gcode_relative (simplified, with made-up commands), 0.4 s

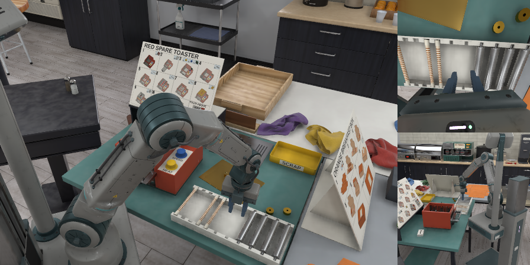R 509 8 83, -3 3 -100, 75 -66 -4, 32. Base. Camera 136 -634 913, 28 77 -58, 94 -35 0

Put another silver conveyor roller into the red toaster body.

G91 G1 X20.5 Y-26.8 Z-19.0 A-1.1 B-0.8 C-6.6 S31.6
